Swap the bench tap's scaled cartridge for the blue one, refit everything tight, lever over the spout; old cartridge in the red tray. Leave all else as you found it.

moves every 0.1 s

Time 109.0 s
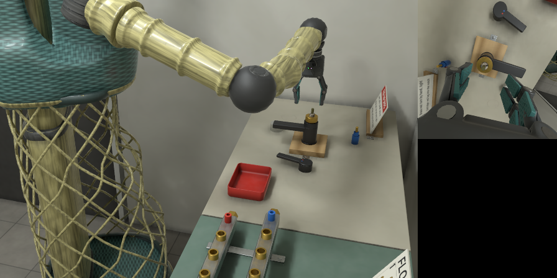C528 R590664635504600501405503530070e530612529

R506511489499510502500e481561514
R505510493499508502500e487541514
R505509496499507501500e489534514
R503516497499506501500e488532514
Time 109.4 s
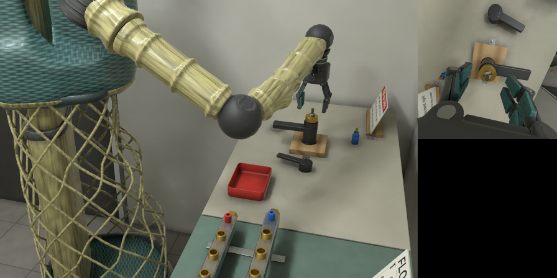C528 R592667632501600501408501540070e523633534

R500524499499505501500e488529512
R500524499e491519507
R500518500499501500500
R500509500
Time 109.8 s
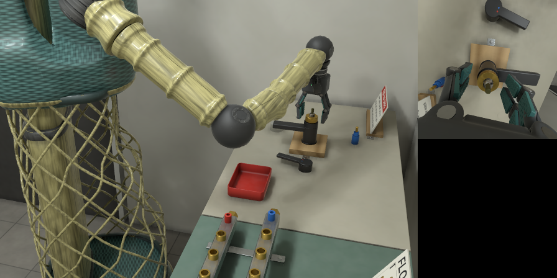C528 R593677631500600500410500544070e520641538

hold
hold
hold
R500500501500500500460
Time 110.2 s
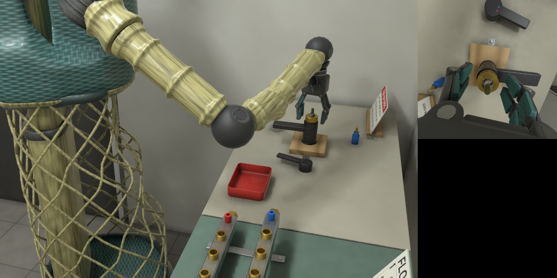C528 R592677631500600500410500544070e519642538

R500500501500500500460
R500499501500500500460
R500499500500500500460
R500500500500500500490
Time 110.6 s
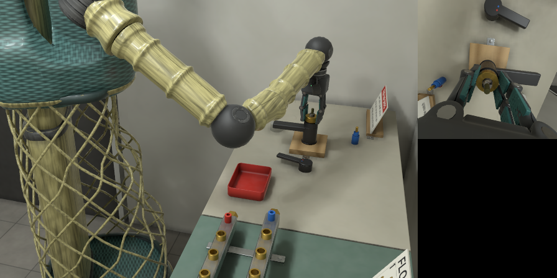C528 R592677632500600500410500544039e519642538

R500500500500500500490
R500500500500500500490
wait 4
R500499500500489500500e506484491
R500499500500475500500
R500499499500461500500
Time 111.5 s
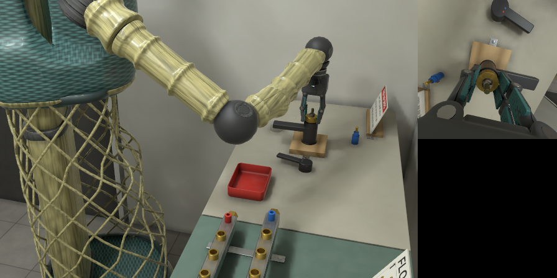C528 R592677632500600500406500534039e521637535

R500499500500452500500
R500499500500448500500
R501499500500447500500e506484494
R501499500500447500500
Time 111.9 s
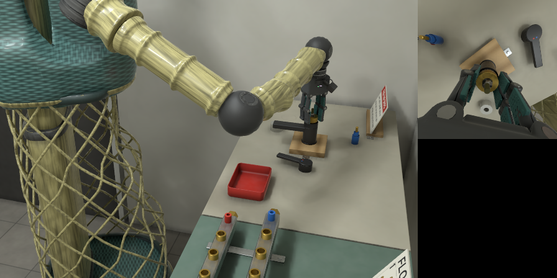C528 R592677632500600500410500456039e524629532

R501499500500447500500e505486496
R501499500499447501500
R501499500499447500500e505486497
R501499500499448500500
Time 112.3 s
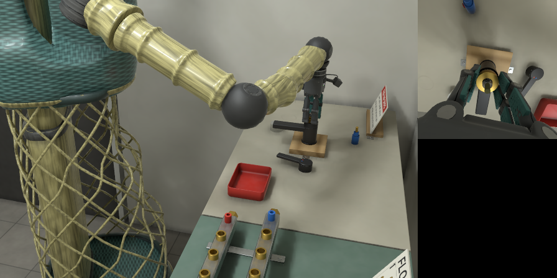C528 R592677632500600500468500405039e526623530

R501499500499448500500e505488498
R501499500499447500500
R501499500499447500500e505488499
R500499500499447500500
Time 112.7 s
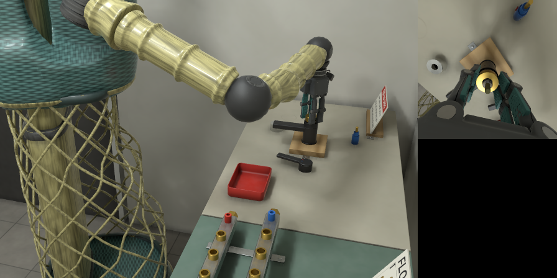C528 R592677632500600501544501410039e528618529

R500499500499447500500e504489499
R500500500499447500500
R500500500499448500500e504489500
R500500500499448500500
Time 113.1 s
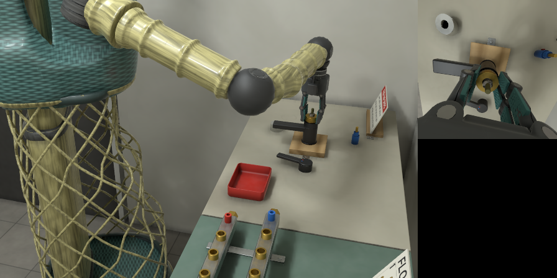C528 R592677632500600501595501468039e529613528

R500500500499448500500e503491500
R500500500499448500500
R500500500499447500500e503491500
R500500500499447500500
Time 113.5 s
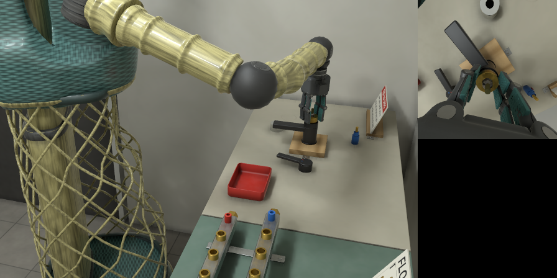C528 R592677632500600500589500545039e531609528

R500500500500448500500e503491500
R500500500500448500500
R500500500500448499500e502492499
R500500500500448500500
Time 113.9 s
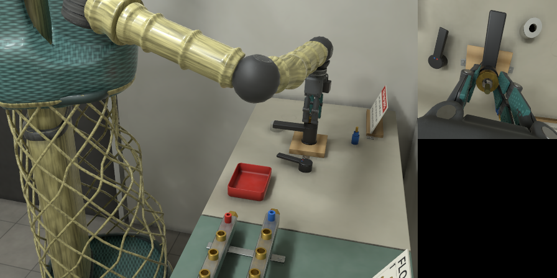C528 R592677632500600500532500595039e532604528

R500500500500447500500e502493500
R500500500500447500500
R500500500500448500500e502494501
R500500500500448500500
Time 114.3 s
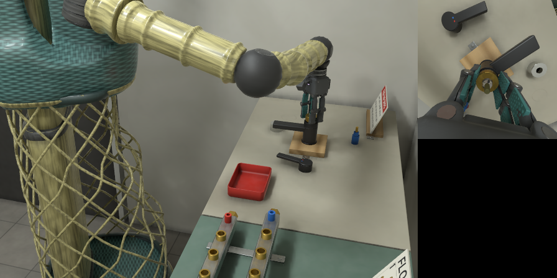C528 R592677632500600500464500593039e533601528

R500500500500460500500e501496500
R500500500500478500500
R500500500500490500500
R500500500500494500500
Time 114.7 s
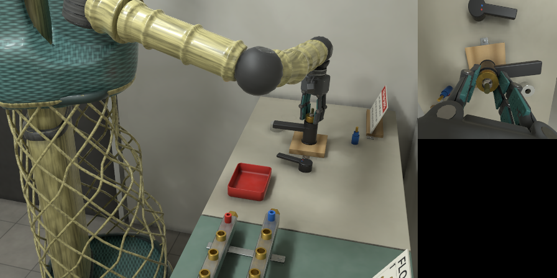C528 R592677632500600500423500564039e533600528

R500500500500494500500
R500500500500494500500
R499500504500494500500e505485503
R498500506500493500500e511462507
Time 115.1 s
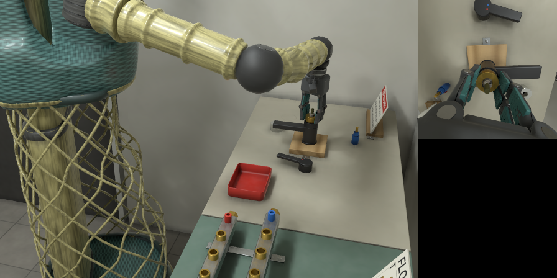C528 R592677632500600500418500557039e534597528

R499500503500494500500e513444509
R500500500500496500500e509453507
Re504478504
hold
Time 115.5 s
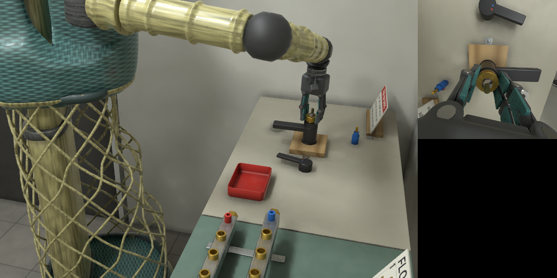C528 R592677632500600500414500552039e538580531

hold
hold
hold
hold
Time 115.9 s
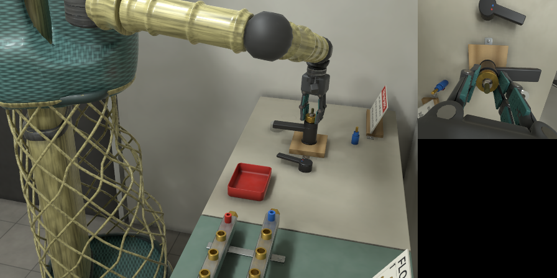C528 R592677632500600500414500552039e538580531

hold
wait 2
R500500500500500500517
hold
hold
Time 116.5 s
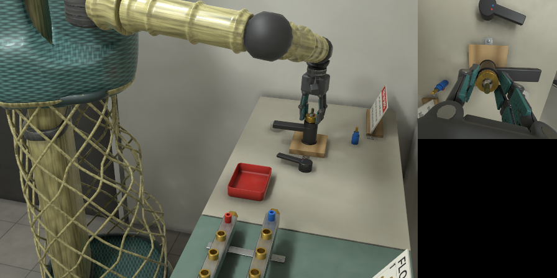C528 R592677632500600500414500552053e538580531

hold
R499499501500503500500
R499499501500513500500
R500499501500525500500
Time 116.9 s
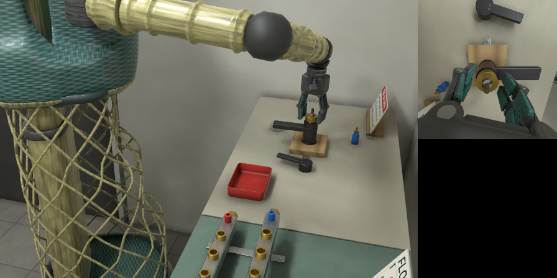C528 R592677632500600500419500559056e538580531

R500500500500538500500
R500500500500547500500e500503500
R500500500500551500500
R499500500500552500500
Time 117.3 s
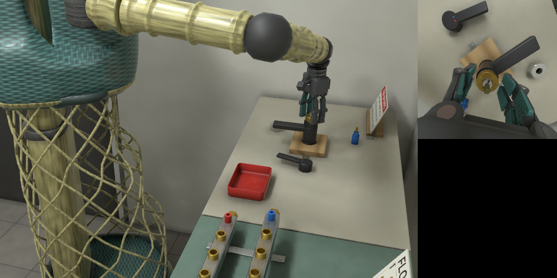C528 R592677632500600500472500596056e538580531

R500499501500551500500e499505499
R500500501500551500500
R500500500500552500500
R499500500500552500500
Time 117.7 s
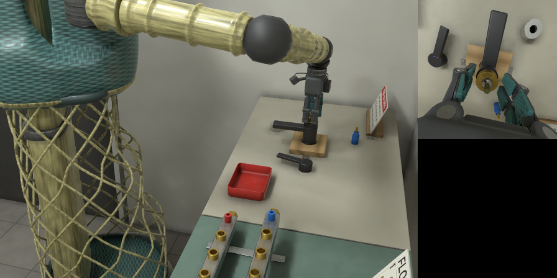C528 R592677632500600500547500588056e538581531

R499500500500552500500e499505499
R500500500500551500500
R500500500500551500500
R500499501500552500500e499505499
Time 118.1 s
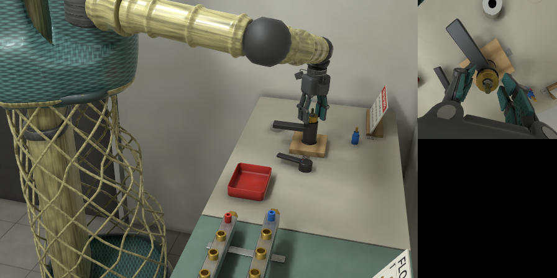C528 R592677631500600500592500539056e537583530

R499499501500552500500
R499500501500551499500
R500500501500551499500
R500500501500552500500e499505499
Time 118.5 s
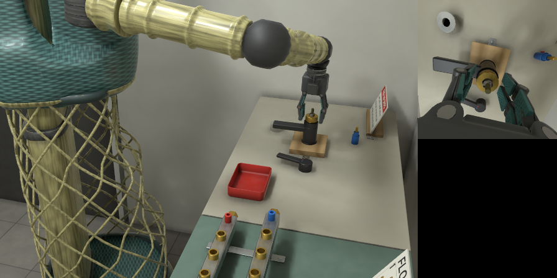C528 R592677632500600500593500463056e537584530

R500500500500552500500
R499500500500552500500
R500499500500551500500e499505499
R500500500500551500500
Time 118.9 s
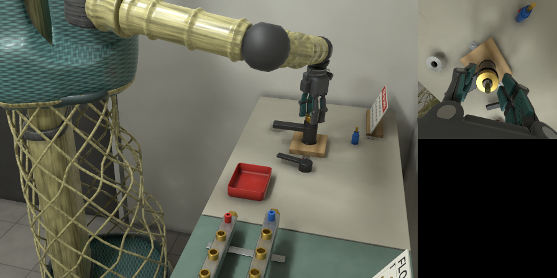C528 R592677632500600500531500405056e537586530

R500500501500552500500
R500499501500552500500e499503499
R499500501500551500500
R499500500500551500500e498506498
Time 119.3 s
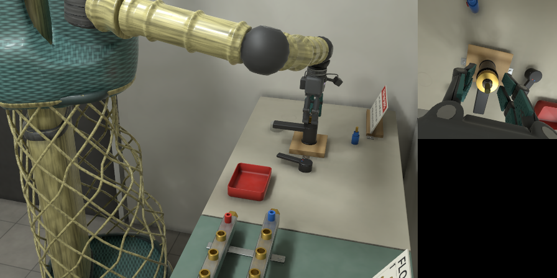C528 R592677632500600500455500410056e536587529

R499500500500552500500
R500500500500547500500
R500499501500528499500
hold
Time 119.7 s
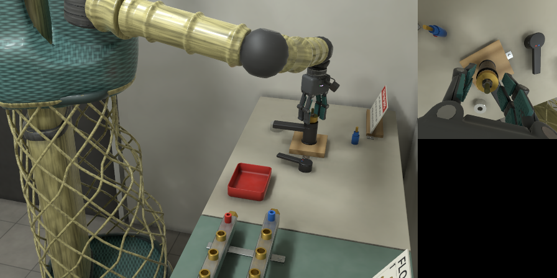C528 R592677632500600500412500452056e536589529

R500500500500501500500
hold
R500500500500500500460
R500499501500500500460
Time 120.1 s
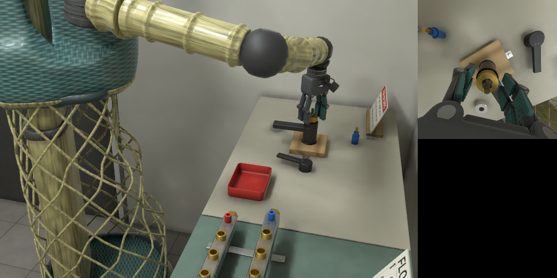C528 R592677631500600500411500455054e536589529

R500499501499500500460
R500499501500500500460
R500499501500497500500e499503499
R500499501500487500500
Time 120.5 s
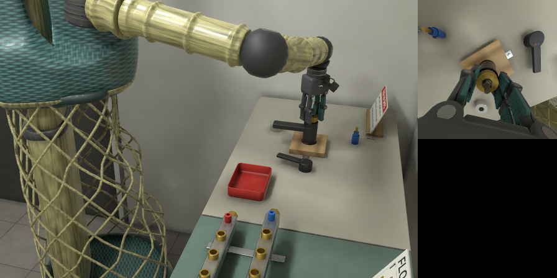C528 R592677632500600500411500454039e536589529

R500499501500475500500
R500499501500461500500
R500499501500452500500e501497501
R500499501500449500500
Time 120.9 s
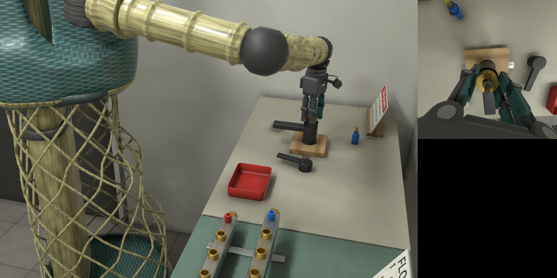C528 R592677632500600500447500415039e536588529

R499499500500448500500
R499499500500447500500e501496501
R499499501499448500500
R499499501500448500500e501497501
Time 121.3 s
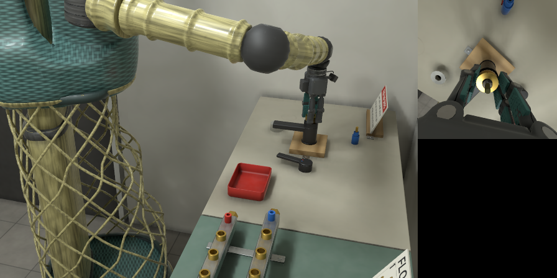C528 R592677632500600500523500403039e537586529

R500499501500448500500
R500499500499447500500
R500499500499447500500e501496501
R500499500499448500500
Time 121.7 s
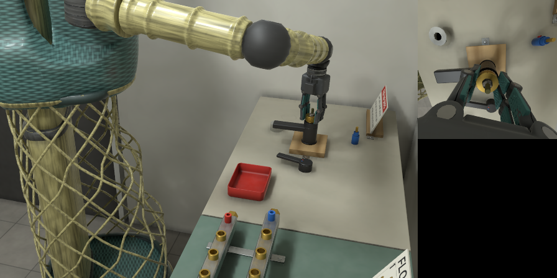C528 R592677632500600500585500448039e537584530

R500499500499448500500
R500499500499448500500e500497500
R500499500499448500500
R500499500500448500500
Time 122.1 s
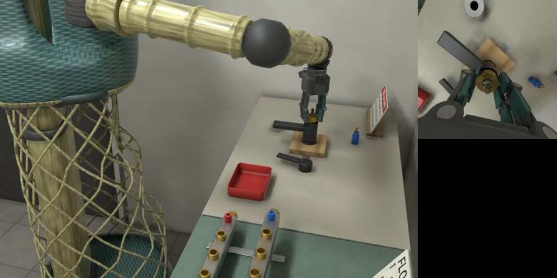C528 R592677632500600500599500513039e537583530

R500499500500447500500e501496501
R500499500499447500500
R500499500500448500500e500499500
R500499500500448500500
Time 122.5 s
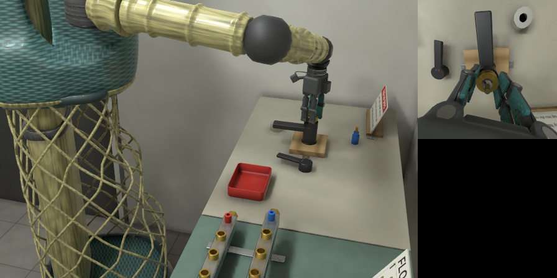C528 R592677632500600500552500585039e538582530

R500499500500448500500
R500499500500453500500
R500499500500471500500e500500500
hold
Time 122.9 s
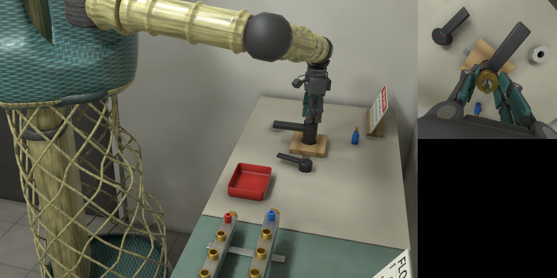C528 R592677632500600500494500600039e538580531

hold
R500499501500500500517
hold
hold
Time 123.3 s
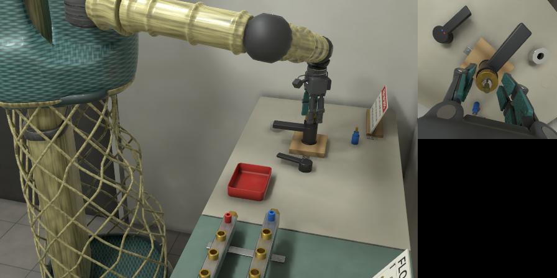C528 R592677632500600500490500600055e538581531

hold
hold
R500500500500507500500
R500500500500519499500
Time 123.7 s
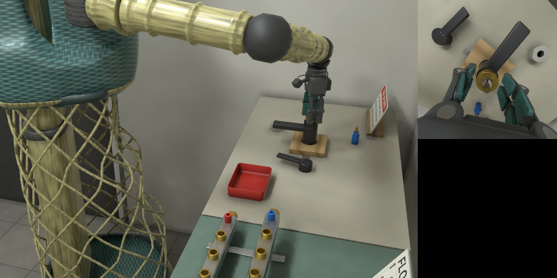C528 R592677632500600500498500600056e538581531

R499500500500532499500
R499500500500544500500e499504499
R500499500500550500500
R500500500500552500500
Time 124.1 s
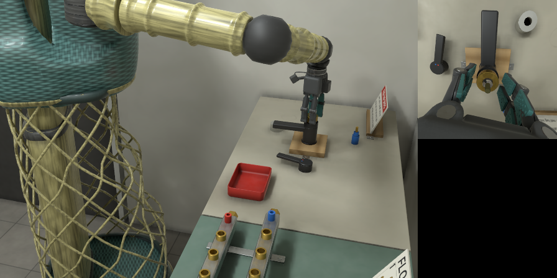C528 R592677631500600500560500580056e537581530

R500500501500552500500e500503500
R499500501500552500500
R499500501500552500500e499506499
R500499501500553500500
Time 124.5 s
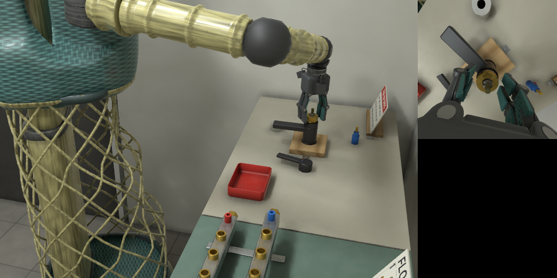C528 R592677632500600500599500514056e537583530

R500500500500553500500
R500499500500552500500e498503497
R500500500500552500500
R500500500500552499500
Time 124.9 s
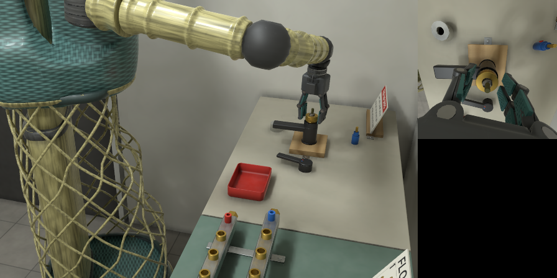C528 R592677631499600500585500447056e537584530

R499500501500552499500e499505499
R499499501500552500500
R500500501500552500500
R501499501500552500500e499505499
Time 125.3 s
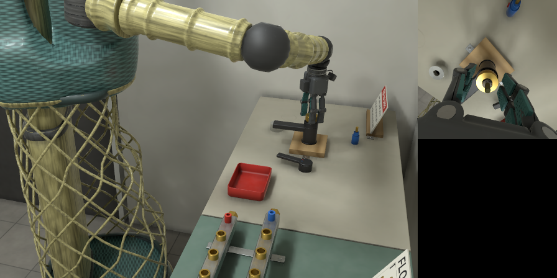C528 R592677632500600500513500401056e537586530

R500500500500552500500
R499500500500552500500
R499500500500552499500e499504499
R499500501500552499500
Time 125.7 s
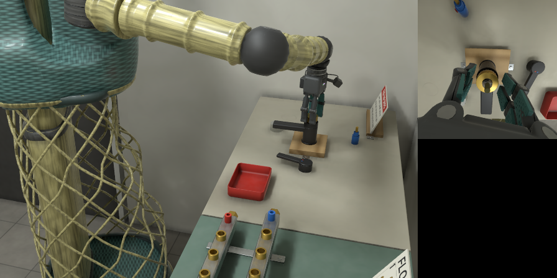C528 R592677632500600500439500420056e536588529

R499500501500552500500
R500499500500539500500e499506500
R500500500500518500500
hold
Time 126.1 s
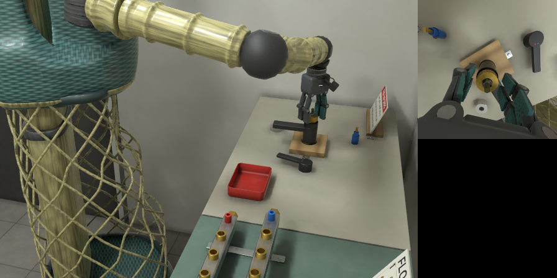C528 R592677632500600500411500455056e536590529

hold
R500500501500500500460
R500499501500500500460
R500499500500499500460
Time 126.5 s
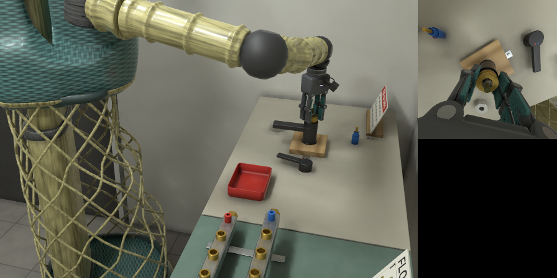C528 R592677632500600500411500455039e536590529

R500500500500499500461
hold
R500499500500493500500
R500499500500482500500
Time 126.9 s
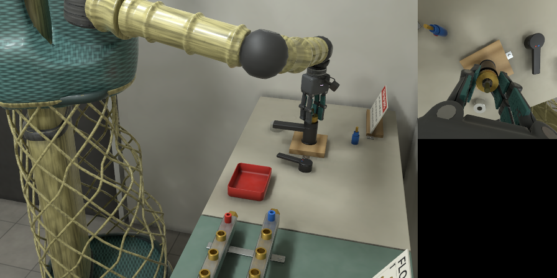C528 R592677632500600500415500448039e536589529

R500499500500468500500
R500499500500456500500
R500499500500450500500e501497501
R500499500500448500500
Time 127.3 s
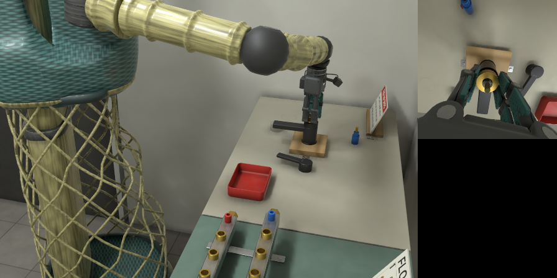C528 R592677632500600500465500406039e536588529

R500499500500448500500
R500499500500448500500e501496501
R500499500500447500500
R500499500500447500500
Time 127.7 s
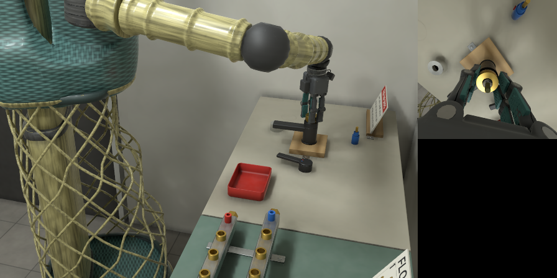C528 R592677632500600500532500405039e537586529

R500499501499448500500e501496501
R500499501499448500500
R500499501500448500500
R500499500500448500500e500498500
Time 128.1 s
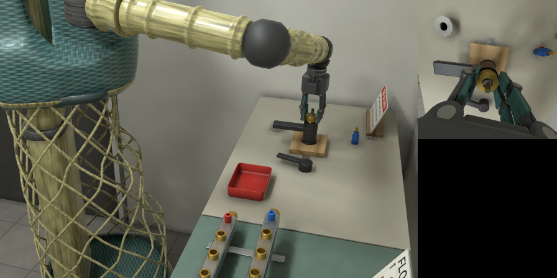C528 R592677632500600500594500465039e537584530

R500499500499447500500
R500499500500447500500
R500499501500448500500e501496501
R500499501499448500500
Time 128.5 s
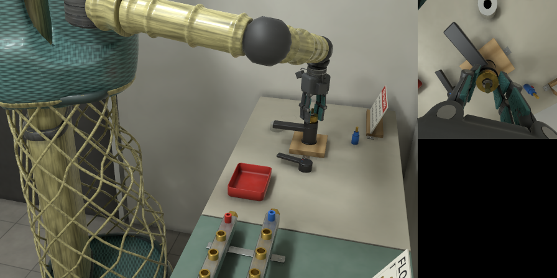C528 R592677632500600500591500542039e537582530

R500499501500448500500e500500500
R500499501500448500500
R500499500500447500500
R500499500500447500500
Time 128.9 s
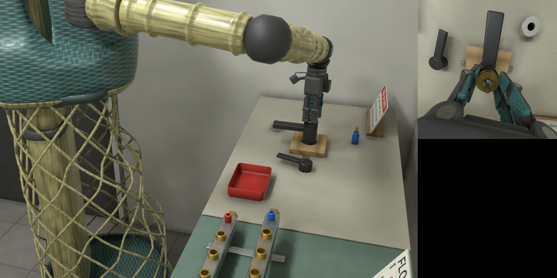C528 R592677632500600500534500594039e538581531

R500499500500448500500e500498500
R500499501500462500500
R500499501500483500500
hold
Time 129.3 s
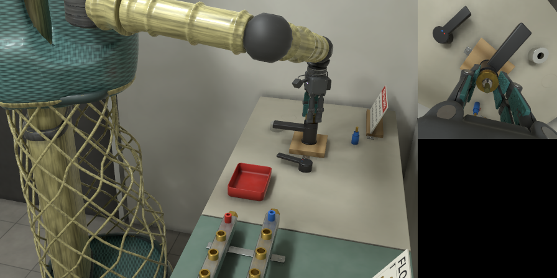C528 R592676632500600500491500600039e538580531

hold
R500499500500500500517
hold
hold
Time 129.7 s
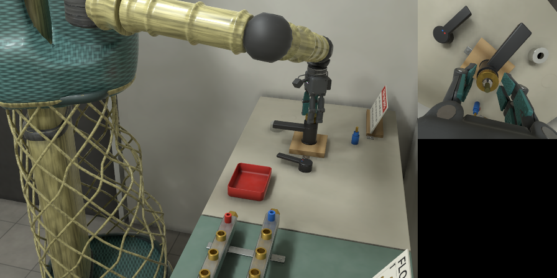C528 R592676632500600500490500600056e538580531

R499500501
R499500501500502500500
R500500500500512500500
R500500500500525500500
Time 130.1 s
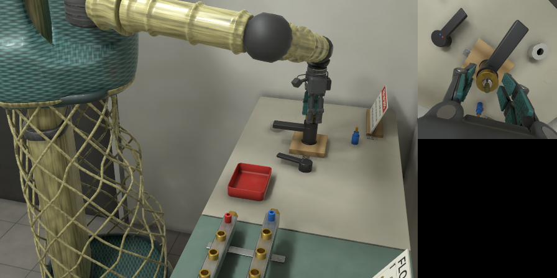C528 R592676632500600500503500600056e538580531

R500500500500539500500e500503500
R499500501500548500500
R499500500500551500500e499505499
R500499500500552500500
